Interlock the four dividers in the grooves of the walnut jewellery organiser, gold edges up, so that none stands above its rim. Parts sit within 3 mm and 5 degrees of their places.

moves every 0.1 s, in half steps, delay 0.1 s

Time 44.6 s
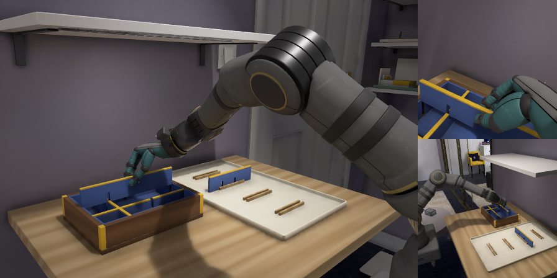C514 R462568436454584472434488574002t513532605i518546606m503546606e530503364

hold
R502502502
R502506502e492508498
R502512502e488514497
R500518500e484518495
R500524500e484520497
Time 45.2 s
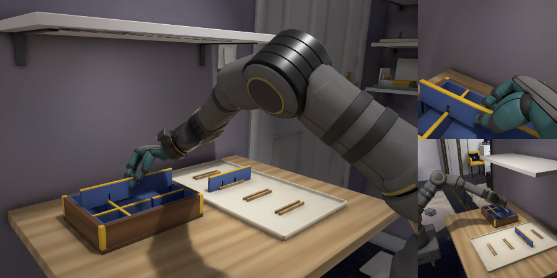C514 R462569436454584472433487574002t513532605i518546606m503546606e529504364

R502528500e484522499
R502530500e484524499
R500532500e484524499
R500528502e484524499
R500524502e486522499
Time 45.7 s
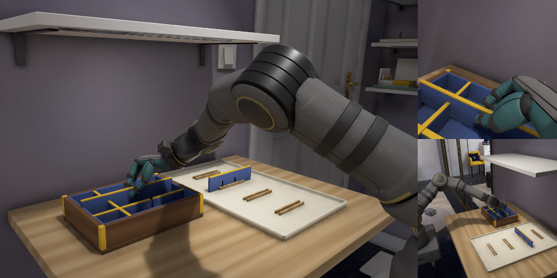C514 R462575436453584472433487574002t513532605i518546606m503546606e525509363

hold
R502506500
hold
hold
hold
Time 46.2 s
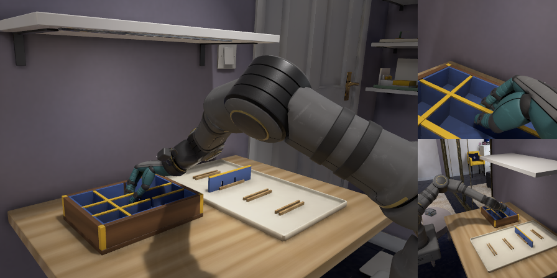C514 R462578436453584472434487574002t513532605i518546606m503546606e524512363

Rt499500500i499499500m500500499
R500500502i500499500m500500499e494508496
R500498502t500499500i500501500m500501500e492512492
R500492500t500499500e490512490
R500472500t500499500i500502500m500502501
R502448502t500498500i500503500m500503500
